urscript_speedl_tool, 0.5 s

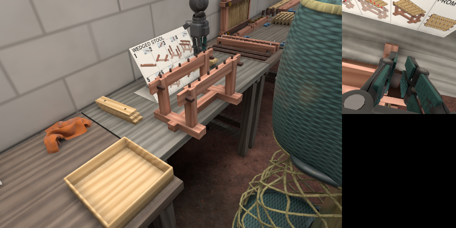R 104 438 1117, 0 100 0, 72 0 70, 18. Base. Camera 1438, -6 59 81, 100 10 0

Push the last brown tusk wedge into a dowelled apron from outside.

speedl(in_tool([0.000, 0.001, 0.000, 0.00, 0.00, 0.00]), a=5)
rq_move(173)
set_base([0.000, 0.000, 0.000])
